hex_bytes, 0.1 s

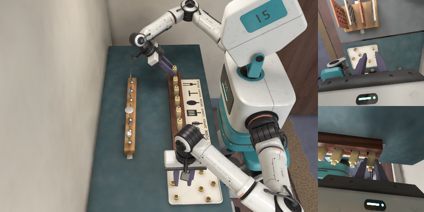R 71 1003 1116, 65 76 4, -2 -3 100, 29. L 82 927 468, 0 100 0, -100 0 -3, 32. Base. Camera 1106, 0 75 66, 100 0 0

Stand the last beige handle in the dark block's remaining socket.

8117FB810800800800D9C800800800800800800BF5800800800
